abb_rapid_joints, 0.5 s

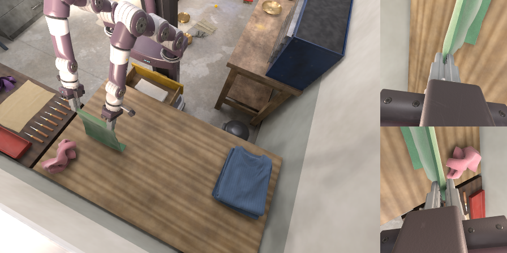R joints -10 40 -5 112 -2 -1 -77, 576 -99 1055, 55 10 -83, 84 -3 55, 11. L joints -8 41 -6 113 1 -2 -83, 583 117 1057, 56 -8 -83, -83 -2 -56, 5. Torso joints 796. Base. Camera 715 559 1884, -35 -10 -93, -43 90 7
T_ROB_R: MoveAbsJ [-9.9,40.0,-4.9,112.0,-2.4,-0.9,-77.4], vmax, fine, tool0;
T_ROB_R: g_MoveTo 10.7;
T_ROB_L: MoveAbsJ [-7.8,41.0,-6.5,112.5,0.6,-1.6,-82.9], vmax, fine, tool0;
T_ROB_L: g_MoveTo 4.7;
Set_torso [796.2];
Set_base [0.0,0.0,0.0];

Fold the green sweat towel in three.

T_ROB_R: MoveAbsJ [-11.0,35.3,9.0,113.8,1.9,-8.6,-80.8], vmax, fine, tool0;
T_ROB_R: g_MoveTo 7.1;
T_ROB_L: MoveAbsJ [-8.4,43.8,-6.6,121.9,-1.1,-10.1,-80.7], vmax, fine, tool0;
T_ROB_L: g_MoveTo 4.3;
Set_torso [793.2];
Set_base [0.1,0.0,0.0];
